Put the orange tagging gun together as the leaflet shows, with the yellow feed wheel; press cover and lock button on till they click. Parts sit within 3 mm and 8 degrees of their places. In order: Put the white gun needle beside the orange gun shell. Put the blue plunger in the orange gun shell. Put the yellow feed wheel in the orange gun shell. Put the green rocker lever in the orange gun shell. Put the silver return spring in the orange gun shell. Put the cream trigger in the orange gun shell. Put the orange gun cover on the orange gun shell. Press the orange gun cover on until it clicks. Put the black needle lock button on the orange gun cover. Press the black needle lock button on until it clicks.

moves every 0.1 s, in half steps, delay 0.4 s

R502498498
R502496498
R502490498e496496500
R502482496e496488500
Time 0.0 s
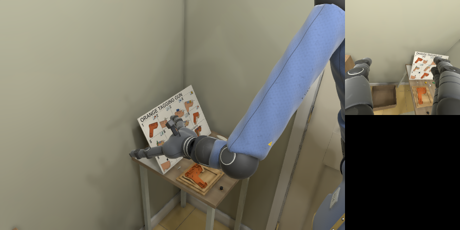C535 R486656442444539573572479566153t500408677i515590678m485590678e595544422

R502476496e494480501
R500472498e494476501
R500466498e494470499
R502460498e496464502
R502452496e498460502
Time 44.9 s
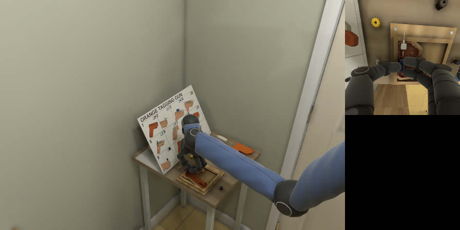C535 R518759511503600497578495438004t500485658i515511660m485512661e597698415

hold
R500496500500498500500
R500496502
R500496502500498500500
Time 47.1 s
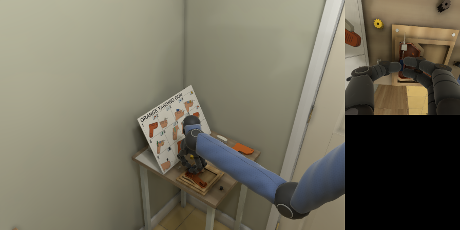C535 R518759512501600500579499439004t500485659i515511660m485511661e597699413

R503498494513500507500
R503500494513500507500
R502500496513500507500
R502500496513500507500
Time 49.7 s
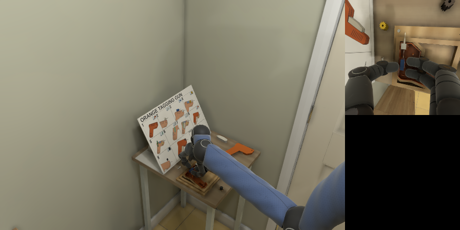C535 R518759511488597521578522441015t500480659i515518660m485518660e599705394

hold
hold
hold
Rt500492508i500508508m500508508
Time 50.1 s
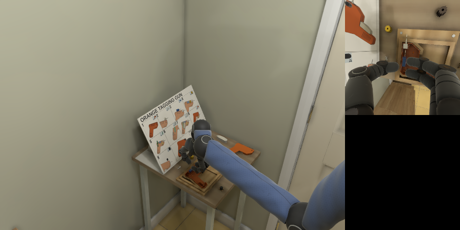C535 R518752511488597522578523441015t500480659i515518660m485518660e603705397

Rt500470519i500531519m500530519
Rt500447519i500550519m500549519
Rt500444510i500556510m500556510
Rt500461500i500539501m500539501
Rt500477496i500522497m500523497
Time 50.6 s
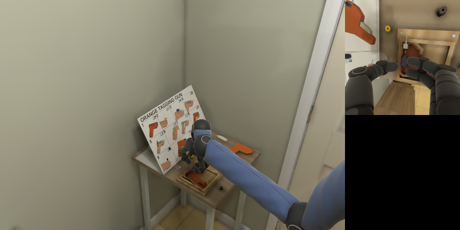C535 R518752511488597521578523441024t500476664i515522665m485523665e603705398

Ri500511497m500512497
hold
R500496500500498500500t500504499i500498499m500498499
R501492506500486496500t500512500i500488500m500489500
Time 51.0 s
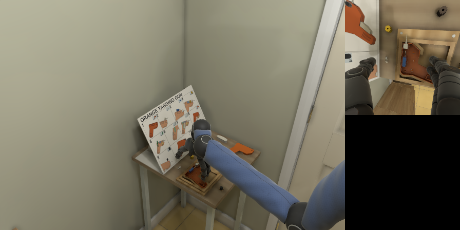C535 R518752511488597521578523441145t500415679i515582680m485582680e603705398

R503488514499472492500t500512500m500489500
R504486522499464490500t500511500i500489500m500489500
R502490524497460490500t500507500i500489500m500490500
R502492524497460490500t500506500i500489500m500489500
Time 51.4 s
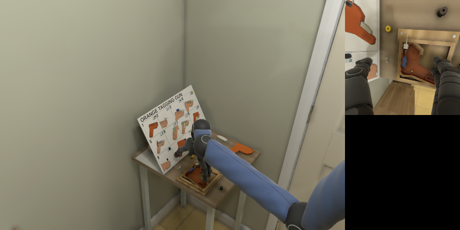C535 R518752512488597521579522443153t500412677i515586678m485587678e602705398

R502492524497460492500t500505500i500489500m500489500
R504492524497458492500t500506500i500489500m500489500
R504492524497458492500t500507500i500489500m500489500
R504496522497460492500t500508500i500489500m500489500
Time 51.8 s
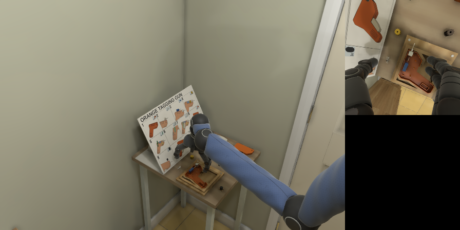C535 R518750517491598517593515467124t500425677i515571678m485572679e602703403

R502496524497460494500t500509500i500489500m500489500
R502494524497458494500t500509500i500488500m500489500
R502494524497458494500t500509500i500488500m500488500
R504496524497458494500t500509500i500488500m500488500
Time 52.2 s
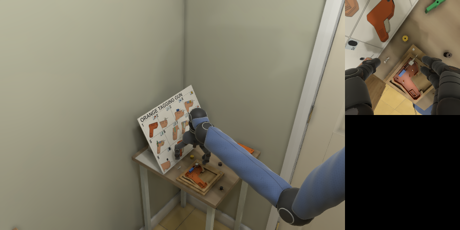C535 R519750522493599512600507498103t500433677i515557678m485558678e598701409

R502496524496458496500t500509500i500488500m500488500
R504498524494460495500t500510500i500487500m500487500
R504498524494460495500t500511499i500487499m500487499
R502500524494458495500t500512499i500487499m500487499
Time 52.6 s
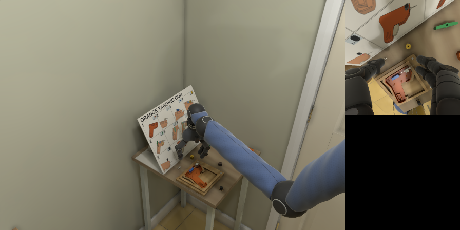C535 R519750528495600508596502529078t500444677i515543678m485545679e595698414

R502502524496458496500t500512500i500494500m500489500
R504500522496462498500t500512500i500495500m500495500
R504500516496470498500t500512500i500497500m500496500
R501498508498482500500t500512500
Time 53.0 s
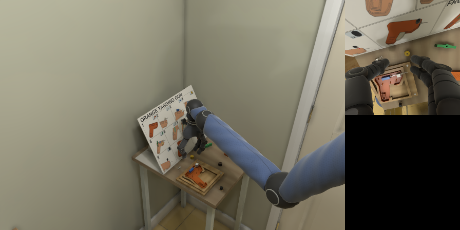C535 R519751534498600502582500558050t500456677i515528678m485530678e591695421

Rt500507498i500494498m500492498
R502496498500500500500t500502500i500499500m500499500
Rt500506498i500496499m500496499
Rt500515495i500491497m500491497
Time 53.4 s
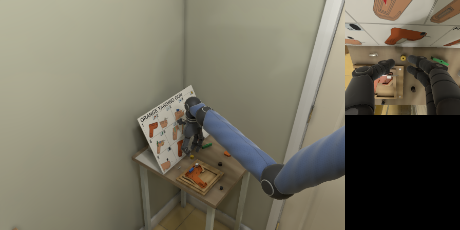C535 R519752538500600499564500577028t500471677i515522678m485522678e588691427

Rt500501500i500500501m500501500
Rt500496503i500505502m500505502
hold
Rm500504501
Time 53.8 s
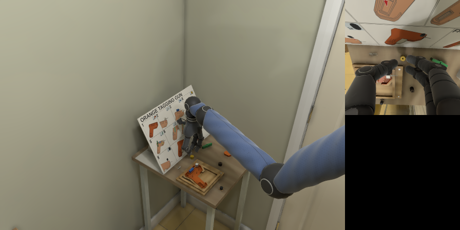C535 R519752539500600499563501578016t500479675i515518677m485517677e588690427

Rt500499500i500501500
hold
hold
hold
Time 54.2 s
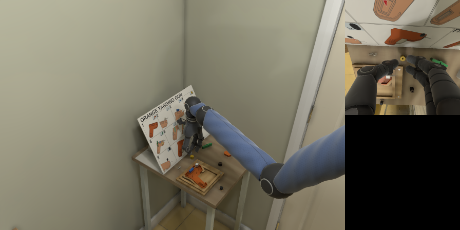C535 R519752539500600499563501577020t500478677i515520678m485520678e588690427

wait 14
R500510496502500500500
R499524494504500502500
R499528494
R500526496
R500520498
R500516498
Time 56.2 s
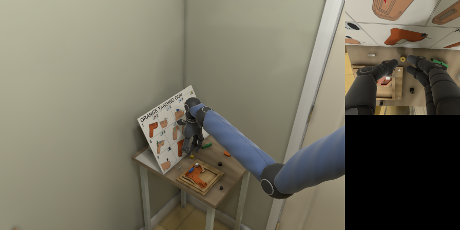C535 R519754538500600500563500577020t500478677i515520678m485521678e588691427

R500506498
hold
hold
hold
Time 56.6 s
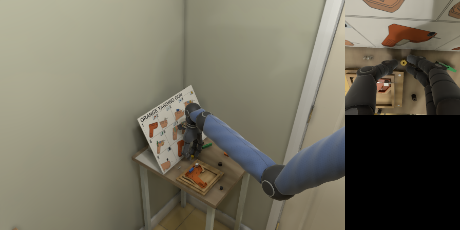C535 R519760538499600500563500577020t500478677i515520678m485521678e588691426

Rt500504500i500496500m500496500
Rt500505500i500495500m500495500
Rt500505500i500495500m500495500
Rt500505500i500495500m500495500
Rt500505500i500495500m500495500
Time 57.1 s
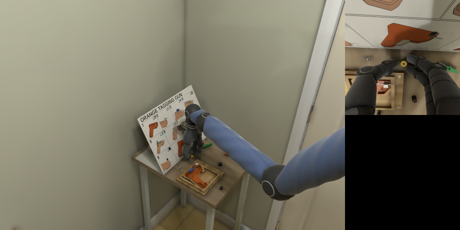C535 R519761538499600501563500577020t500478677i515520678m485520678e588691426

Rt500505500i500495500m500495500
Rt500501499i500499499m500499499
Rt500502499i500499499m500499499
hold
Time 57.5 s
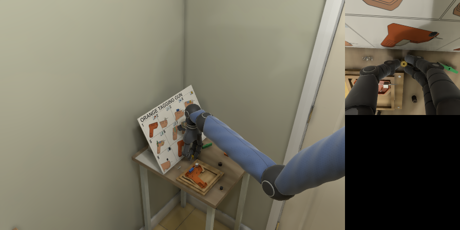C535 R519761538499600501563500577008t500484677i515514678m485515678e588691426

hold
Rt500502499
R502484498
R500470498
R500462498
R500462496
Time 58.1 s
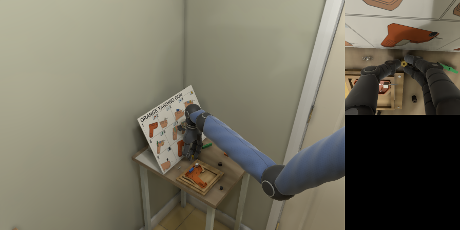C535 R519761538499600501563500577007t500485677i515514678m485514678e588691426

R502474496
R500490498
hold
hold
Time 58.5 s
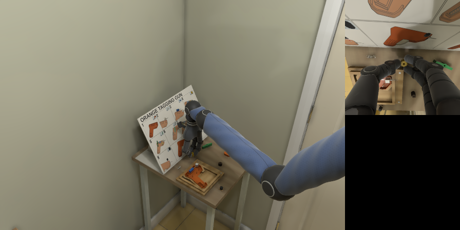C535 R519755538499600501563500577007t500485677i515514678m485514678e588691426

R505482490500494500500
R508468479500484500500
R512470457500466500500
R516482437500450500500e500522454
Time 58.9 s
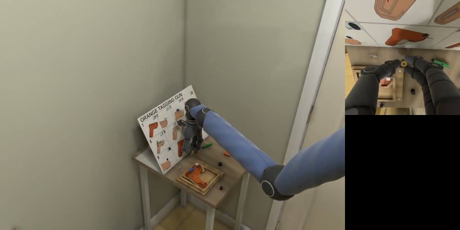C535 R519753538499600501563500577007t500485677i515514678m485514678e588691426

R521492426498440500500
R521498422498436500500
R521504428498438500500
R520508436498446498500
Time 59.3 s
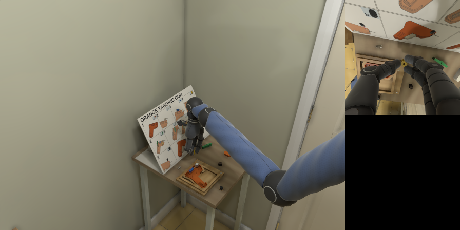C535 R521749532499600501548500588007t500485677i515514678m485514678e589694422

R512516457498464498500
R506524478498484500500
R503516492498494500500
R500504496498498500500
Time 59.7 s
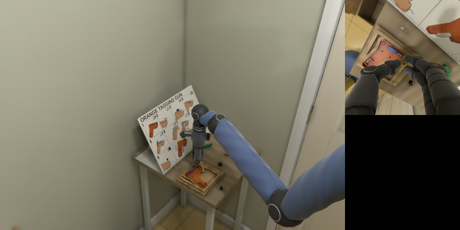C535 R525748518498600501509499600007t500485677i515514678m485514678e590700407

hold
hold
hold
hold
